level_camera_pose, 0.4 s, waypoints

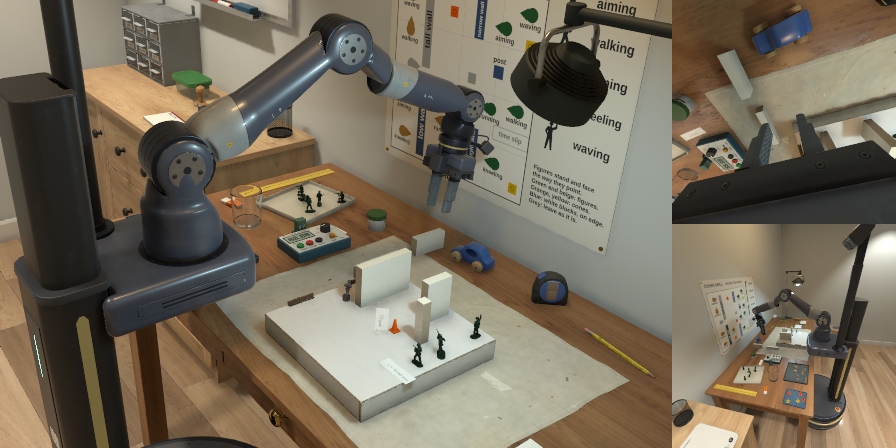R 239 694 1471, -17 98 -14, 59 -1 -81, 36. Base. Camera 861, 1 45 89, 100 -2 0
R560674618483598486559499419036 B500500500

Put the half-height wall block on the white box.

R562682640483598487560499420036
